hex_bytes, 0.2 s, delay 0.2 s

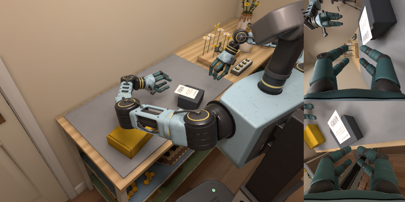R 331 667 903, -41 88 -23, 77 47 42, 12, tips 18 -14 131, 19 14 131, -19 14 131, -19 -14 131. L 80 704 897, 91 21 36, -19 98 -7, 26, tips 18 21 131, 19 -21 131, -19 -21 131, -19 21 131. Base. Camera 846, 0 69 73, 100 0 0

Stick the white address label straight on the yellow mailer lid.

800800800800800800E298008008008008008008008008008008008008188EA830800800800C40800800800800800800800800800800800800800800800
